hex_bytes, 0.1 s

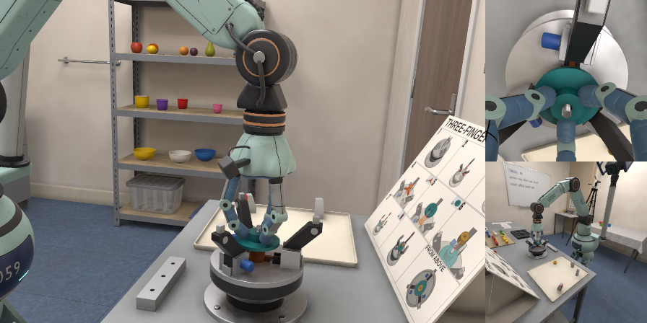R 35 255 614, 0 100 0, -47 1 88, 23, tips 0 -19 146, 18 10 146, -17 10 146. Base. Camera 372, 1 24 97, 100 -4 0

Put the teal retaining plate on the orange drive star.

800800824800800800F11800800800800800800800800800800800800
